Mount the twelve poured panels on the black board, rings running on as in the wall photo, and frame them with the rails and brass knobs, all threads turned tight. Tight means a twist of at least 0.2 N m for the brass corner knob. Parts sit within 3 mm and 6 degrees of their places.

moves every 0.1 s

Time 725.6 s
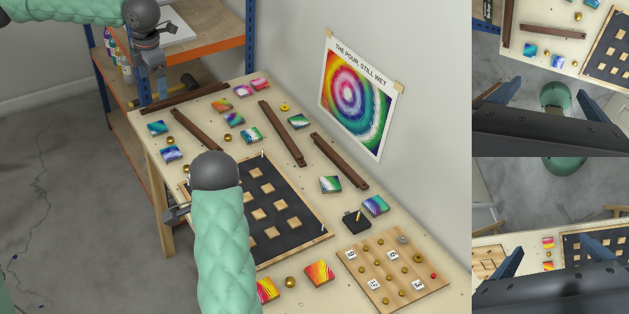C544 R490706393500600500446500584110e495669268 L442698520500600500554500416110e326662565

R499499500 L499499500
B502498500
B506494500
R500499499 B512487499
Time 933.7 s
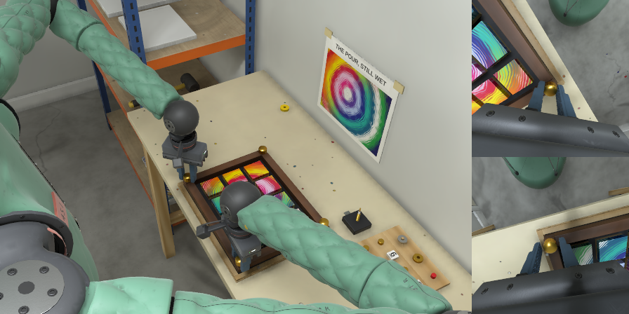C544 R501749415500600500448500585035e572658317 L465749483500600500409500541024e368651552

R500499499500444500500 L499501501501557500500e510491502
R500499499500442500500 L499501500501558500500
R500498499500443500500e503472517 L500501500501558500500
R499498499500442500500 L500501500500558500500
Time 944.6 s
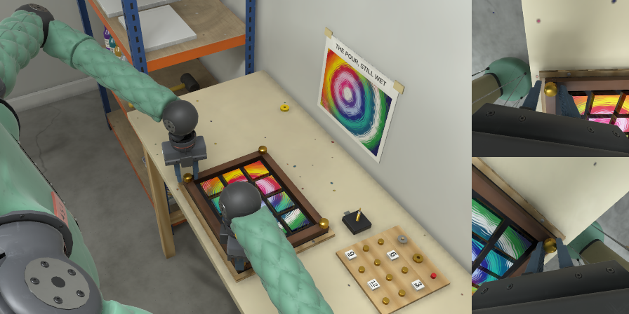C544 R501749415500600499479499402024e548709300 L465749483500600500594500533035e360667547

R500499500501518500500 L500499499500482500500
hold
hold
R500499499500500500511 L500498499501500500465
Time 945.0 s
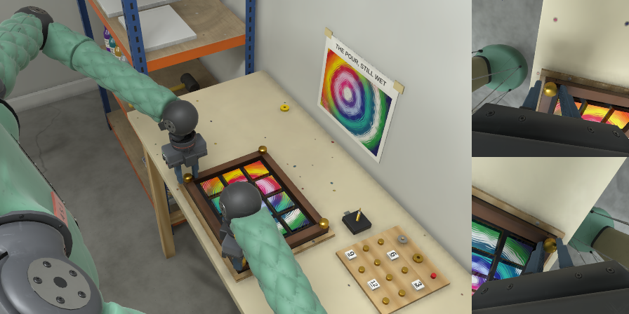C544 R501749415500600500464500407024e546712299 L465749483500600500588500548035e359668547

hold
hold
hold
L500499498500501500500
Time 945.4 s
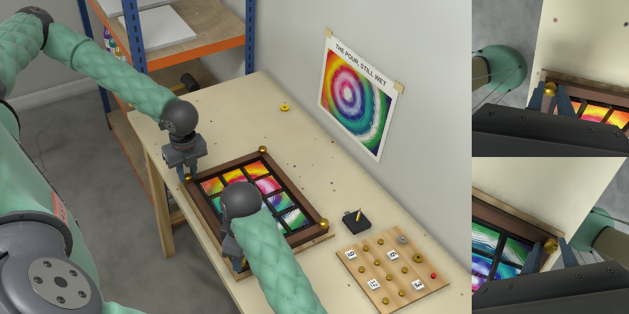C544 R501750415500600499463499407035e546712299 L465749483500600500588500548024e359668547

R499499499500483500500 L500499498500517500500e506496502
R499499499500460500500 L500499498500540500500
R501499499501446500500e521470507 L500499498500554500500
R500499499501443500500 L499499498500557500500
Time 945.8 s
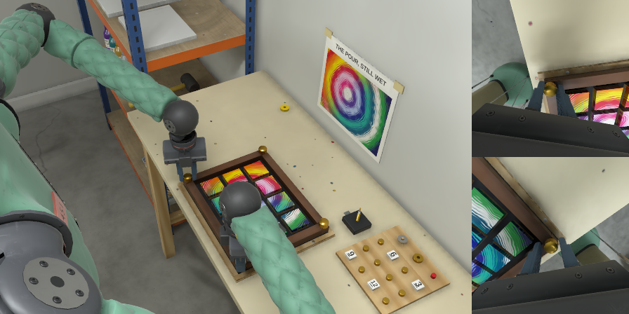C544 R501750415500600500512500401035e552705300 L465749483500600500600500501024e361666548

R500498499500443500500 L499499498500557500500e507491503
R499498499500443500500 L499499498500557500500
R499498499500443500500 L498499498500556500500
R499498499500442500500 L498499498500558500500
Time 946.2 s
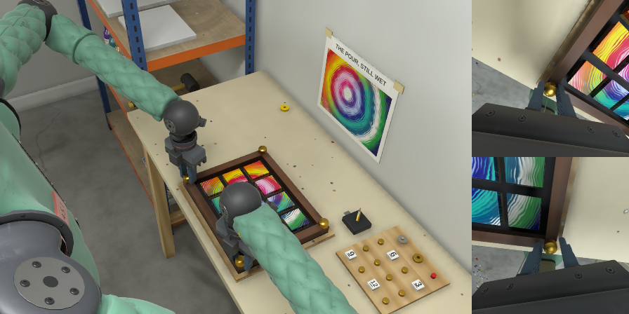C544 R501750415501600500582500443035e559693303 L465749483501600500567499426024e362662549

R499498499500443501500e515471510 L498499499500558500500e508492503
R499499498500443501500 L498499499500557500500
R500499499500442500500 L498499499500558501500
R499498499500444500500 L497499499501556501500e508492503
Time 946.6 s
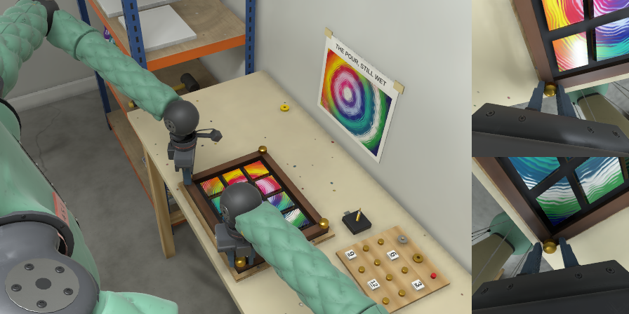C544 R501750415500600500597500524035e565681307 L465749483500600499488499401024e364659550

R499498499500443500500 L497499500501558500500
R499499499500443500500e510473511 L498499500500557500500
R499499499500442500500 L498499500501558501500
R500498499500443501500 L498499501501558501500
